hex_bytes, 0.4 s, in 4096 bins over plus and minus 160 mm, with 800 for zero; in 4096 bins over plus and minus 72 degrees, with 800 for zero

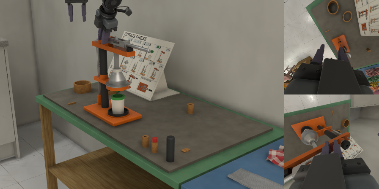R -164 340 1666, -22 86 46, -53 -50 68, 16. L -293 285 1856, 0 100 0, 100 0 1, 47. Base. Camera 1467, 0 33 94, 100 1 0

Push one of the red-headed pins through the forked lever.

800800800800800800A2E800800800800800800809800800800
